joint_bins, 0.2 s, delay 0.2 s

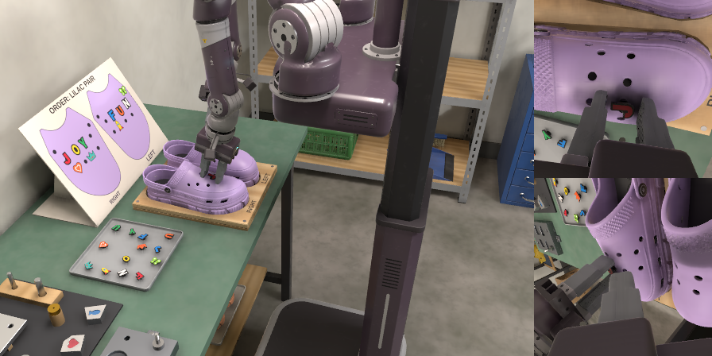R joints -1 52 44 85 -90 -45 88, 366 -28 171, -2 71 -70, 4 -70 -71, 0. L joints -27 37 69 83 12 -22 -77, 320 77 110, 23 -3 -97, -97 4 -23, 31. Torso joints 929. Base. Camera -174 1099 903, 26 -77 -58, -95 -31 -1

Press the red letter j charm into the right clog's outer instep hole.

128 128 128 128 128 128 128 0 128 126 128 130 128 128 128 98 128 128 128 128
